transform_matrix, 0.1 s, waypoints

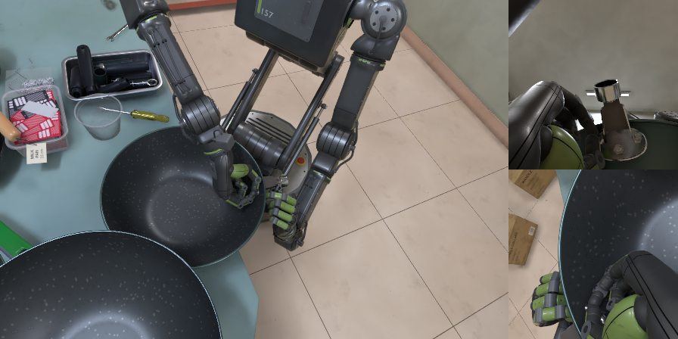R 475 165 82, -42 77 -48, 77 3 -63, 0, tips 18 39 106, 19 50 107, 7 44 66, -10 41 59, -21 40 54. L 475 177 84, 30 -80 52, 6 -53 -85, 0, tips 17 -40 105, 20 -52 107, 7 -44 68, -10 -42 60, -22 -41 55. Camera 849 244 750, -53 -15 -83, -48 86 16
right matrix: 0.472 0.773 -0.425 0.475 0.642 0.029 0.766 0.165 0.604 -0.634 -0.483 0.082; gripper: 0.000; thumb: 0.018 0.039 0.106; index: 0.019 0.050 0.107; middle: 0.007 0.044 0.066; ring: -0.010 0.041 0.059; little: -0.021 0.040 0.054
left matrix: -0.953 0.056 0.298 0.475 -0.282 -0.531 -0.799 0.177 0.114 -0.845 0.522 0.084; gripper: 0.000; thumb: 0.017 -0.040 0.105; index: 0.020 -0.052 0.107; middle: 0.007 -0.044 0.068; ring: -0.010 -0.042 0.060; little: -0.022 -0.041 0.055

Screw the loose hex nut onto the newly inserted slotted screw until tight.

right matrix: 0.474 0.769 -0.429 0.475 0.642 0.031 0.766 0.165 0.602 -0.639 -0.479 0.082; thumb: 0.018 0.041 0.105; index: 0.019 0.049 0.107; middle: 0.006 0.044 0.067
left matrix: -0.951 -0.023 0.310 0.476 -0.244 -0.564 -0.789 0.176 0.193 -0.826 0.530 0.083; thumb: 0.017 -0.042 0.105; index: 0.019 -0.050 0.106; middle: 0.007 -0.043 0.068; little: -0.021 -0.040 0.055
